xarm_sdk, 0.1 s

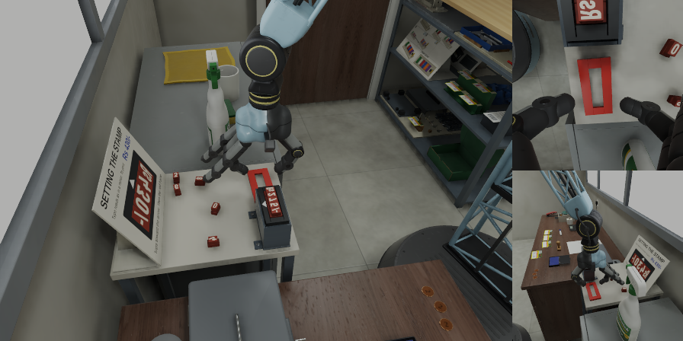R 680 -282 55, 3 0 -100, 93 -36 3, 58, tips 0 -42 165, 30 118 163, 0 40 167, -30 125 157. Camera 931 253 598, -30 -67 -68, -91 41 -1
arm.set_servo_cartesian([679.9, -281.5, 54.8, 178.3, -0.7, 69.1])
arm.set_gripper_position(323)
arm.move_thumb(0.0, -41.5, 164.9)
arm.move_index(30.3, 118.2, 162.6)
arm.move_middle(0.0, 39.6, 167.3)
arm.move_ring(-30.3, 124.9, 156.7)

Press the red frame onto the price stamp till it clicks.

arm.set_servo_cartesian([679.1, -285.1, 52.6, 178.4, 0.0, 69.1])
arm.set_gripper_position(328)
arm.move_thumb(0.0, -42.3, 165.4)
arm.move_index(30.3, 124.3, 156.5)
arm.move_middle(0.0, 39.7, 167.2)
arm.move_ring(-30.3, 125.3, 156.2)
